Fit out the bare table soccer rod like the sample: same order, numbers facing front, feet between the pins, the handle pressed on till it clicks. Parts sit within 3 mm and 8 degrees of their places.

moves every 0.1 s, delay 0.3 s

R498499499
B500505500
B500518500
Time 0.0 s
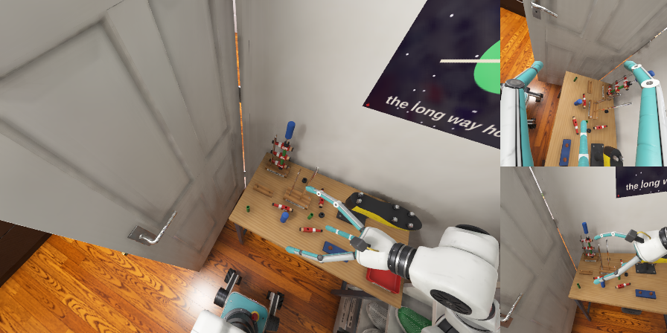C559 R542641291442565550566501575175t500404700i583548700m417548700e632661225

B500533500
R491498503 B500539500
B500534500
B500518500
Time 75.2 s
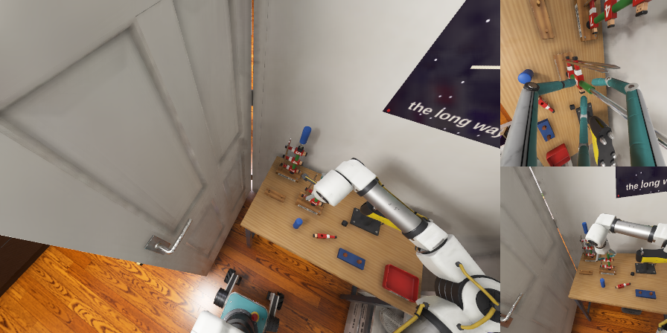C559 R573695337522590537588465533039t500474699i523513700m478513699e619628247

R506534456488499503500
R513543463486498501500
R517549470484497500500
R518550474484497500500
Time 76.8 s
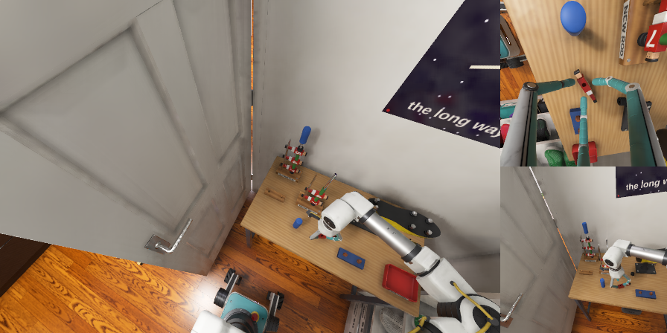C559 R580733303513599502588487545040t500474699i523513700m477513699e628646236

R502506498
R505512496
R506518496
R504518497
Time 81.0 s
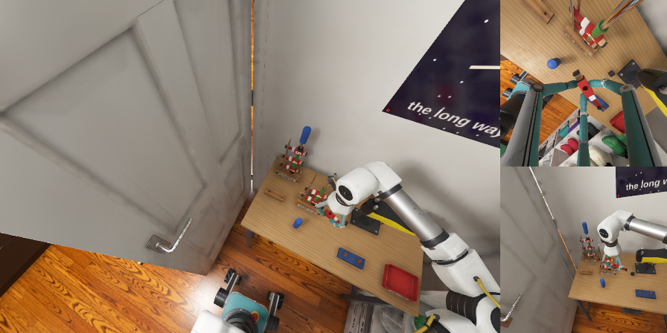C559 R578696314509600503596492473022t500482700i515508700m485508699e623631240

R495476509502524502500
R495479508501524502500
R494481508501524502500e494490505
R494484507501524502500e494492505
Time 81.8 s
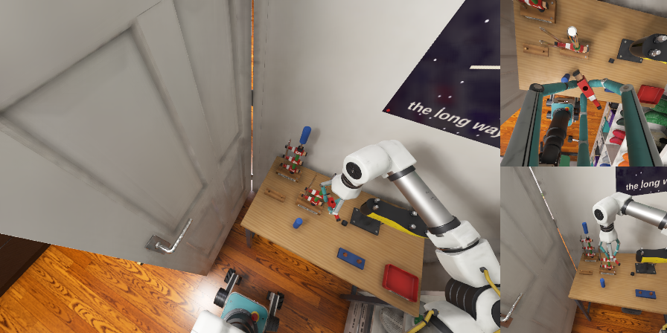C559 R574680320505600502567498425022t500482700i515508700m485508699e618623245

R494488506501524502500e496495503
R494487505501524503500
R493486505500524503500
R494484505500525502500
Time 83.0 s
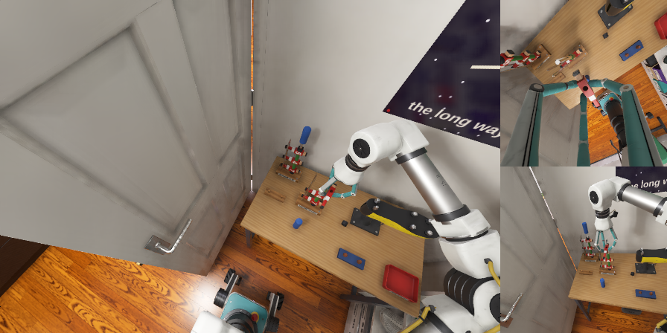C559 R569665325498600502488502401022t500482700i515508700m485508699e612614248

R498480507499525502500
R499481508499525502500e491490504
R500483508499524503500e491490505
R502486509499524502500
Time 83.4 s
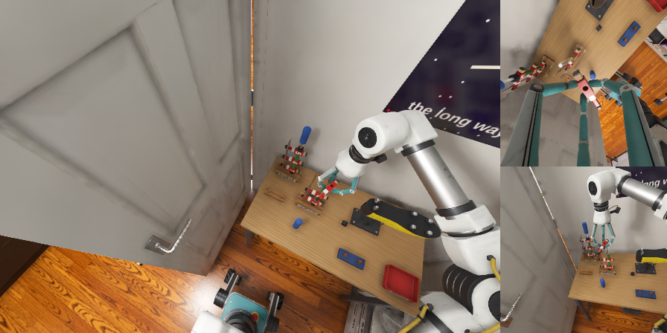C559 R568658328496600503461501408022t500482700i515508700m485508699e610611249

R503489509498524503500
R505491510498524502500
R506493511497524502500
R507495511497524502500
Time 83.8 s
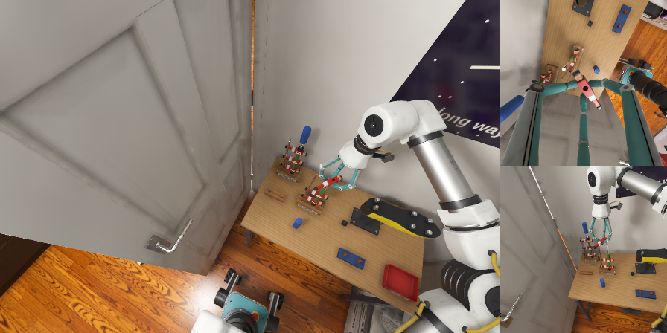C559 R569653331494600503437498423022t500482700i515508700m485508699e607608251

R507497511497524502500
R509500511497524502500
R510501511497524502500
R510502511497523502500
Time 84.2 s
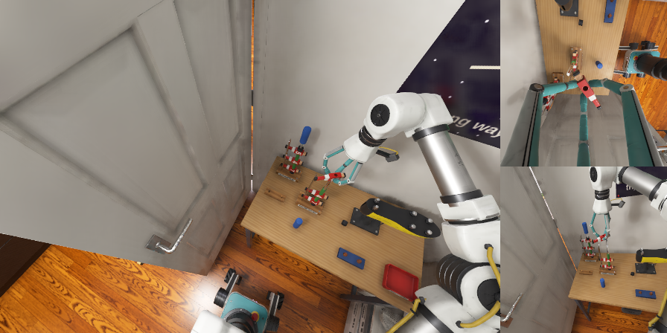C559 R571651335491600502418494443022t500482700i515508700m485508699e604607253

R509503511497521502500
R508504510497519502500
R508505508498516501500
R506506506498513501500
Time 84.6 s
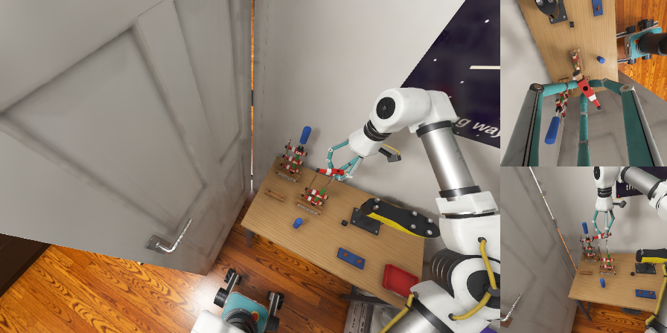C559 R574652339489599501406490468022t500482700i515508700m485508699e602608256

R504506505499510500500
R502504503499506500500
R500502501
hold
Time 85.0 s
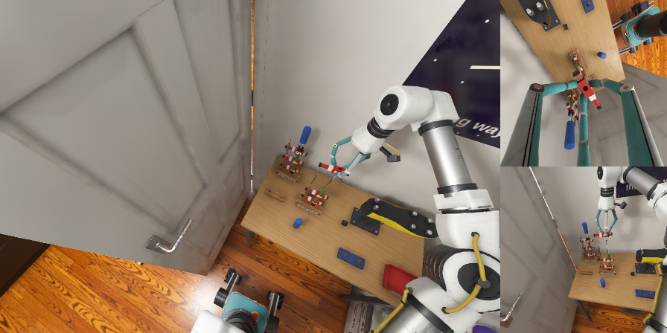C559 R577654342487599500402487487022t500482700i515508700m485508699e601609258

hold
hold
R498500499
R498502499501502499500
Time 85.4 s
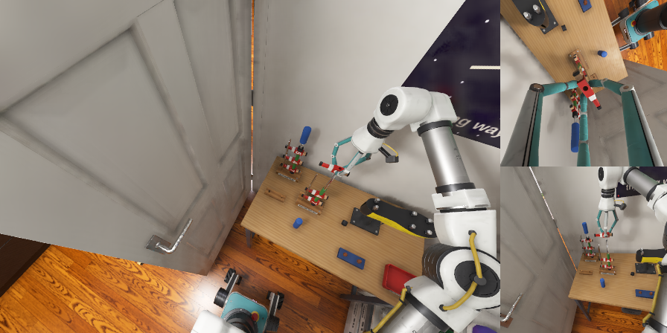C559 R578655343487599500401487493022t500482700i515508700m485508699e601610258

R498504499
R498505499501503498500
R498506499
R498506499
R498507499
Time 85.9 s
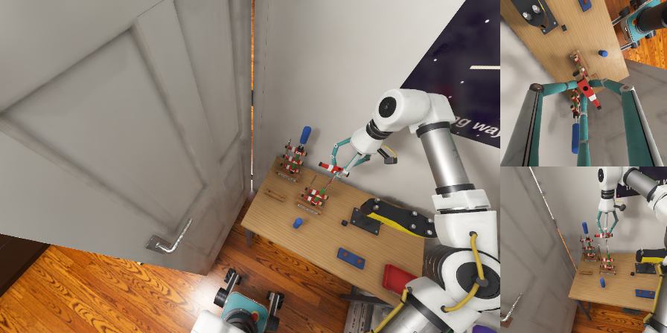C559 R578656343488599500401488494022t500482700i515508700m485508699e602610258

R499507499
R499506499
R498504499
R498502499
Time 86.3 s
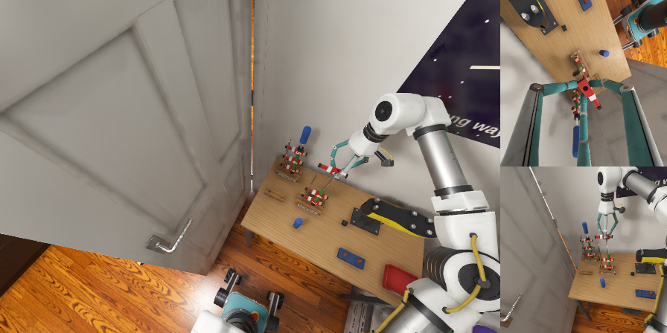C559 R578659343489599501401489496022t500482700i515508700m485508699e603611257

hold
hold
hold
R499509499
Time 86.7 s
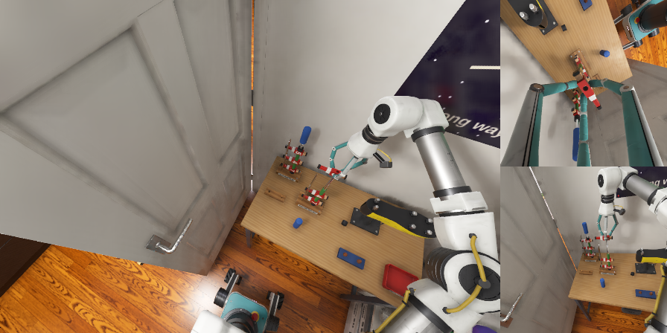C559 R578660342489599501401489496022t500482700i516508700m485509699e604611257

R499520499501500500500
R499530499503501501500
R499534498505501502500
R499533497506501503500e522517483
R499532497507501503500
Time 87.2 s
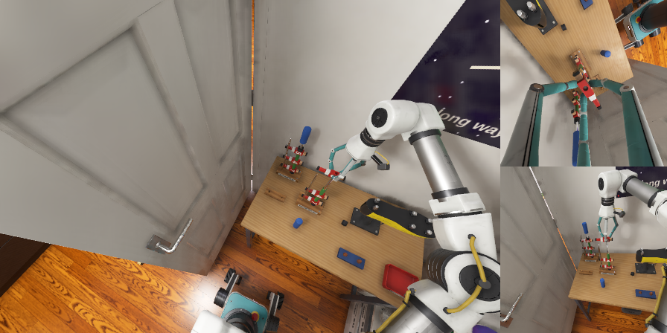C559 R578665343489599501401489495022t500482700i516508700m485509699e605613257

R500532497507501503500
R500534497508501503500
R500534497507501503500
R499531498505500503500
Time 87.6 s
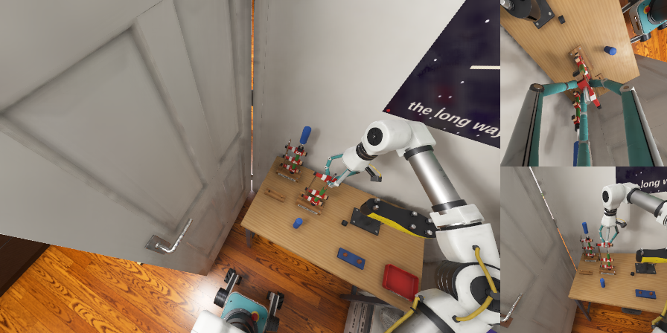C559 R578676342486599508401486496022t500482700i516508700m485509699e611618252

R499524498503500502500
R498518499
hold
R498504499
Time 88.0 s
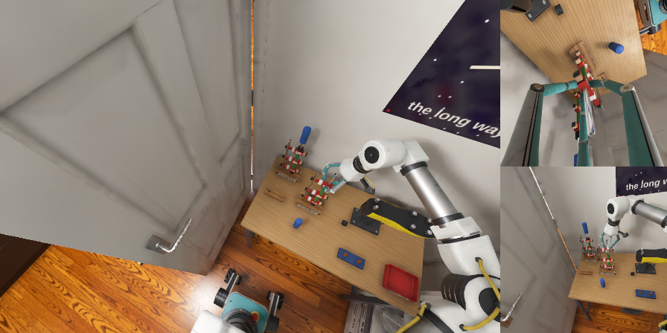C559 R578687342483597515402483496022t500483700i515509700m485508699e618624247

hold
hold
Rt500499500i494495498m500501500
R499498500t500499500i498498499m500501500
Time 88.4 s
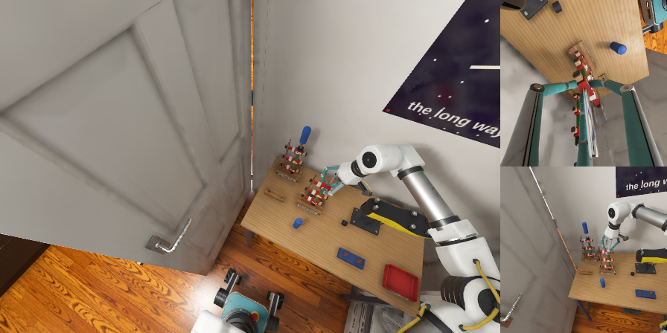C559 R578690342482597516402483495022t500483700i515509700m485508699e619626246

Ri501500500
R499497500i501501500m500501500
Rt500498500i502501500m499501500
R498495499t500497500i502501500m497502500
R499488497501499499500t500494500i505503500m495503500
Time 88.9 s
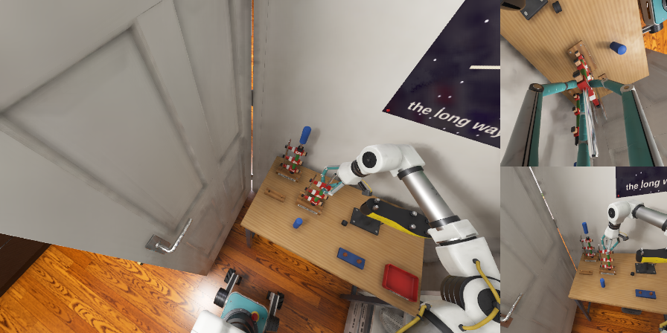C559 R578690342482597516402483495024t500481700i516509700m484508699e619626246

R499481495502497498500t500492500i507504500m493505500
R497478491503493496500
R494481486503489495500
R492487481504485492500
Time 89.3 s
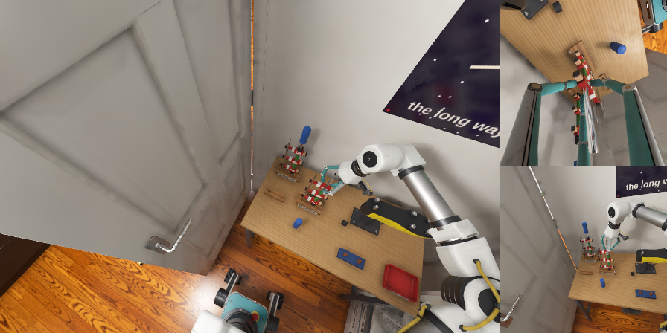C559 R578689342482597516402483495031t500478700i519511700m482510699e619626246

R492494477505483490500i500500499
R495501473505481489500e508495479
R500508470505481487500
R510516468504482486500
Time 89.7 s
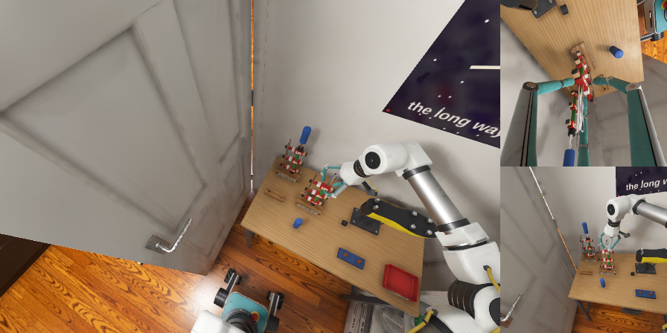C559 R577683339486597518402488484043t500472700i525514700m476514699e620623243

R519523466504483484500
R529531468505485483500
R535536472506485483500
R536541478506485483500
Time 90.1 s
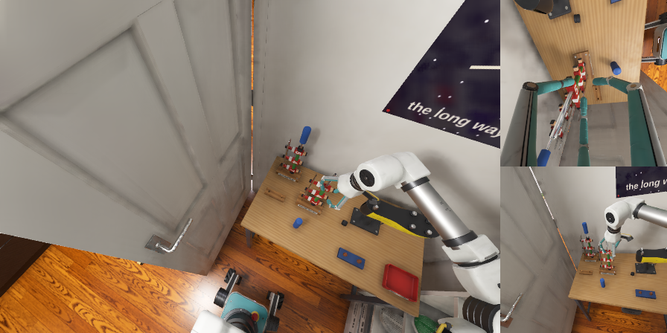C559 R578686330495597523407504463043t500472700i524514699m476514699e623621235

R535546483506485483500
R532550488505485482500e510519476
R529552492504485482500
R526551494502486483500
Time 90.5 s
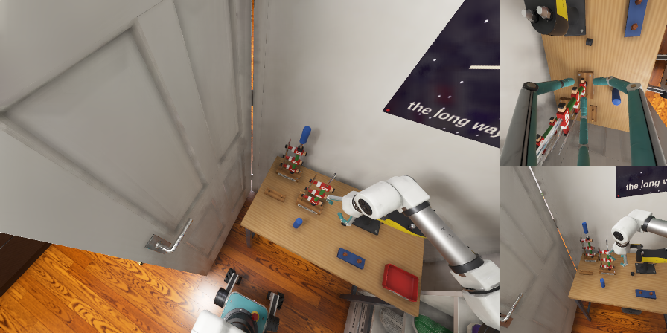C559 R590697321509595530417524449043t500472700i524514699m476514699e629627223

R522550496501487485500
R518545497500490488500
R514538497500492490500
R509530498500495493500e500509505
